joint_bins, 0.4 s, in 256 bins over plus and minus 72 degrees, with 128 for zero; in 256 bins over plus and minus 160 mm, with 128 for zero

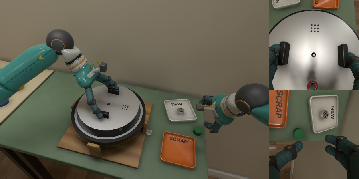R joints 91 126 -66 128 -85 50 -149, 462 -421 914, 49 3 -87, 87 3 50, 41, tips 0 -30 145, 12 28 146, -12 29 147. L joints 102 35 -39 92 -87 93 -117, 492 -68 945, -12 -51 -85, -98 22 1, 122, tips 0 70 146, 12 -69 147, -12 -70 147. Torso joints 356. Camera 85 -161 1375, 73 -1 -68, 2 -100 3

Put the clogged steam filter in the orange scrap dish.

128 127 130 129 128 130 130 84 128 128 128 128 128 128 128 128 128 128 130 129 129 129 129 129 217 128 128 128 128 128 128 128 128 128 128
